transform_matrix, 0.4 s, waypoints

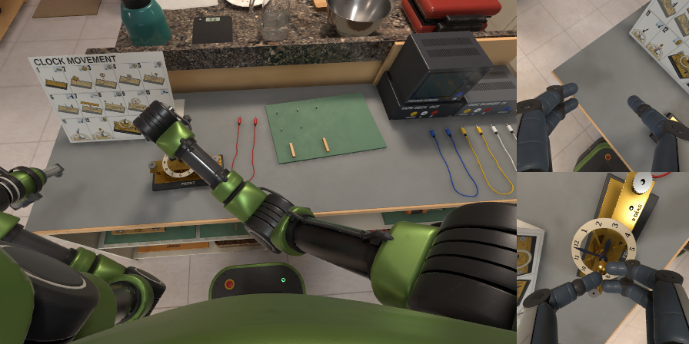R 518 235 134, 1 1 -100, -88 -48 -1, 0, tips 0 -9 129, 12 12 131, -12 5 129. L 388 536 214, 39 38 -84, 70 -71 0, 67, tips 0 43 145, 12 -41 147, -12 -41 147. Base. Camera 95 -1 802, 44 -3 -90, -7 -100 0
right matrix: 0.478 -0.878 0.007 0.518 -0.878 -0.478 0.009 0.235 -0.005 -0.010 -1.000 0.134; gripper: 0.000; thumb: 0.000 -0.009 0.129; index: 0.012 0.012 0.131; middle: -0.012 0.005 0.129
left matrix: 0.595 0.704 0.388 0.388 0.592 -0.710 0.381 0.536 0.544 0.002 -0.839 0.214; gripper: 0.067; thumb: 0.000 0.043 0.145; index: 0.012 -0.041 0.147; middle: -0.012 -0.041 0.147
base: 0.000 0.000 0.000

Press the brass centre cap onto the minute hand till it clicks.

right matrix: 0.497 -0.867 -0.032 0.517 -0.867 -0.497 -0.005 0.237 -0.012 0.030 -0.999 0.128; thumb: 0.000 -0.005 0.126; index: 0.012 0.005 0.127
left matrix: 0.595 0.704 0.388 0.388 0.591 -0.711 0.382 0.535 0.545 0.002 -0.839 0.215; gripper: 0.066; thumb: 0.000 0.042 0.145; index: 0.012 -0.041 0.146; middle: -0.012 -0.041 0.146
